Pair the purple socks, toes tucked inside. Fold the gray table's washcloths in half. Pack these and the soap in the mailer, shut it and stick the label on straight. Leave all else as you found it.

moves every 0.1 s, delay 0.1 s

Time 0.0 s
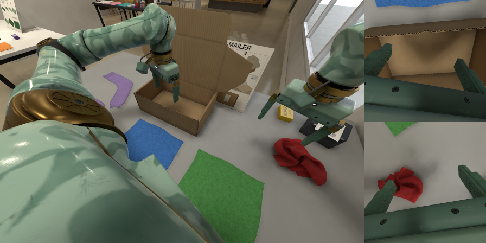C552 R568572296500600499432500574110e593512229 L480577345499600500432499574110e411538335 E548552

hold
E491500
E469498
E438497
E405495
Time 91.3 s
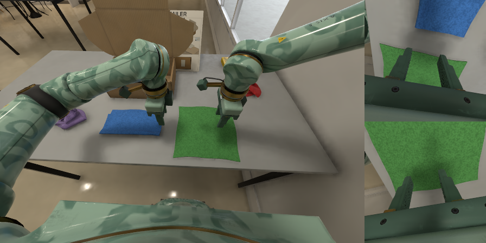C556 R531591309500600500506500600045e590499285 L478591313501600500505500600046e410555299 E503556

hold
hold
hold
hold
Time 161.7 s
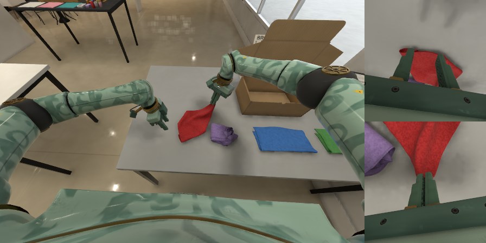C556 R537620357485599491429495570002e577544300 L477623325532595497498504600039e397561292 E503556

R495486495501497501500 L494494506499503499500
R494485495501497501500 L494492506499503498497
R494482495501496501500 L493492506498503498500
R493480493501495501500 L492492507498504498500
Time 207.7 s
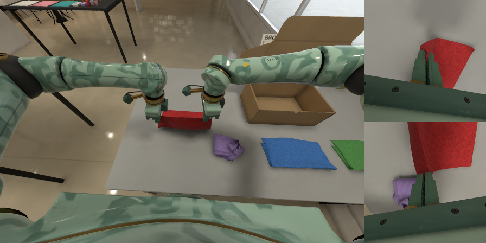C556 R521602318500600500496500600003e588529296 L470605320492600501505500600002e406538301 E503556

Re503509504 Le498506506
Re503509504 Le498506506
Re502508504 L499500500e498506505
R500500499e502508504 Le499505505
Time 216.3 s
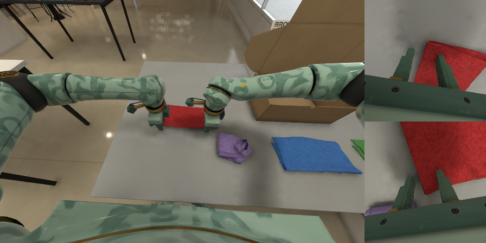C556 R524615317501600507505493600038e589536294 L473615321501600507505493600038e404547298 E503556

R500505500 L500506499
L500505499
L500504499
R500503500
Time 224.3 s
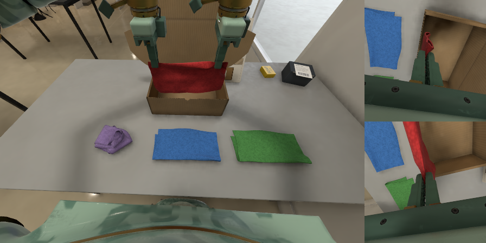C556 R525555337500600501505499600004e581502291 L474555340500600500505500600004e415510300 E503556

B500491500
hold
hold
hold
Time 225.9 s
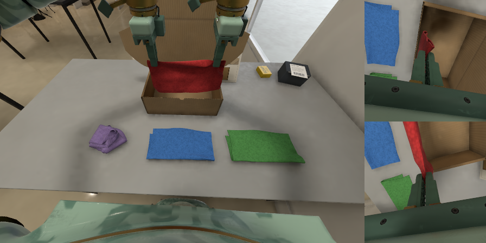C556 R523555340500600503505497600004e579503292 L473555342500600502505498600004e415511300 E503556

R495501520505499499500 L495501518506499499500
R497501522506499500500 L496501520506499499500
R499504524507500500500 L499504523507500500500
R501508525509500500500 L501507526509500500500
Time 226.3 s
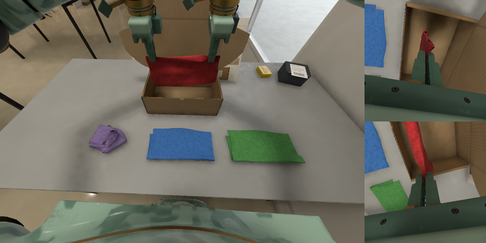C556 R521556349500599510503490599004e574504294 L471556351501600510504490599004e415513301 E503556

R502512527510500500500 L502511527510500499500
R502514527510500500500 L502515527510500499500
R501517526510500499500 L501517526510500500500
R501519524510500499500 L501519523510500500500
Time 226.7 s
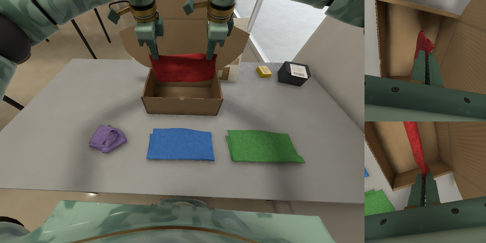C556 R522561361500597523503477597004e571508296 L471561363501597522504478597003e417519303 E503556

R501522521508500500500 L501522520509500499500
R501524518507500500500 L502525518507500499500
R501527515506500500500 L501527516506500500500
R501529512505501500500 L501529512506500500500
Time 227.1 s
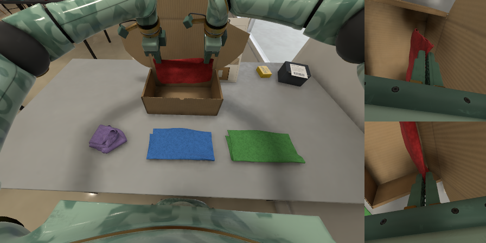C556 R522571370501594534503466594004e570516298 L471571372502594533503467594003e419527304 E503556

R501530506 L501530505
R500530498501500500500 L500530498501500500500
R500529491498500500500 L500529491497500500500
R500528486495500500500 L500527486494500500500
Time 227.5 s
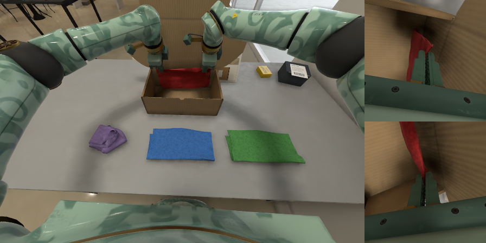C556 R522584373501593537503463593004e570523299 L471584375501593537504463593003e419535304 E503556

R499524483493500500500 L499524482493500500500
R499522479492500501500 L499522479493500500500
R499519477493500501500 L499519477493500501500
R500517477493500500500 L499517477493500501500
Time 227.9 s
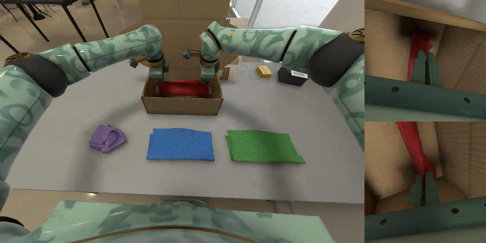C556 R522596366501596528504472596004e571528300 L471595368501596528504472596003e417540304 E503556

R500514478494500500500 L499514478494500500500
R499512479495500500500 L499512478495500500500e493500498
R499510480495500500500 L499510479495500500500
R499508480496500500500 L499507480495500500500
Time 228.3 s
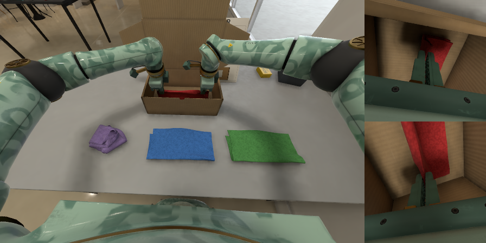C556 R521602356501598520504480598004e574531299 L471602358501598520504480598003e414542303 E503556

R499506482497500500500 L499506482496500500500
R500505485497500500500 L499505485497500501500
R500503491 L499503491
L500501497499500500500
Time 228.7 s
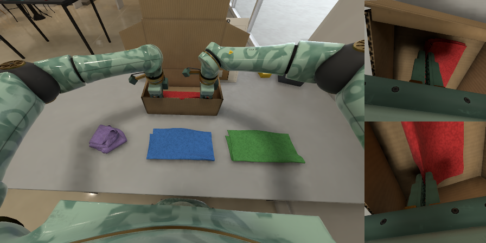C556 R521606349500599515504485599004e577531299 L470605351501599515504485599003e411543302 E503556

R500499499
L500499499
hold
hold
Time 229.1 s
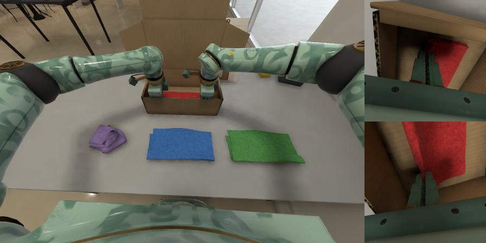C556 R521606348500599514504486599004e577531298 L470606350501599514504486599003e411543302 E503556

R500501497494499500500 L499501498494500500500
R499503495490499501518 L499503496490500501518
R499503496490500501500 L499503495490500501500
R500501496492500500500 L500501496493500500500
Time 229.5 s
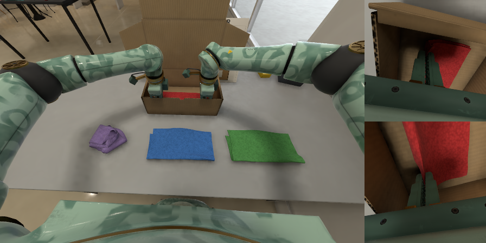C556 R521607347500600507503493600016e575532299 L470607349500600507504493600003e413543302 E503556

R500499496 L500499497496500500500
R500499497 L499500496
R501499497499500500500 L500500496499500501500
R500499495498500500500 L500499496498500500500
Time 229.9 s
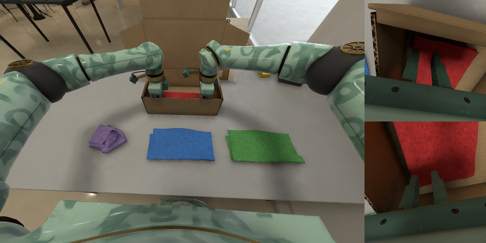C556 R521607346500600500503500600022e573533299 L470607348500600499504501600021e414543303 E503556

R500498495498500500500 L500497495498500500500
R499496495498500500500 L499496495498500500500
R499491495 L499491496
R500485497 L500485497
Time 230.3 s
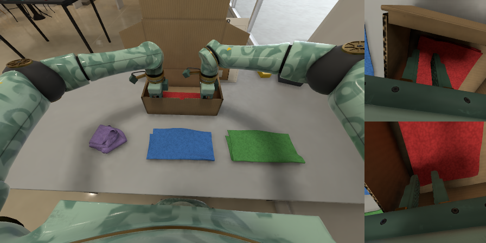C556 R521606344500600497503503600022e573532299 L470606346500600496504504600021e414542303 E503556

R500478498501500500500 L501478497501500500500
R500472498502500500500 L500472498502500500500
R500467498502500500500 L500467499502500500500
R500465499502500500504 L500466499502500500504
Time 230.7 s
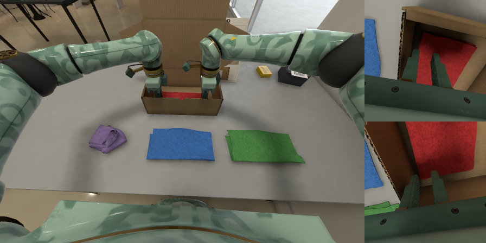C556 R521597343500600498503502600022e575526299 L470597345500600498504502600021e412537303 E503556

R500467497 L500467497
R500471495500500500504 L499471496500500501505
R500479494 L500479494
R500488493 L500488492
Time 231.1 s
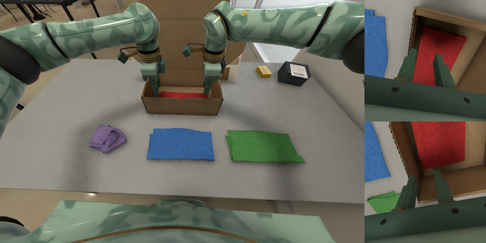C556 R521583342500600500503500600030e577518297 L470583344500600500503500600030e411528302 E503556

R500494495 L499494495
hold
hold
hold
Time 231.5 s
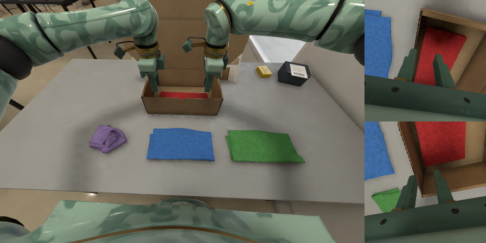C556 R521580340500600500503500600030e578516296 L470580342499600500503500600030e411526302 E503556

R500500489500500500503 L501500488
R501501479501500500505 L502501477501500499504
R501501472 L502501471
R500502469501500499500 L502502467501500500500
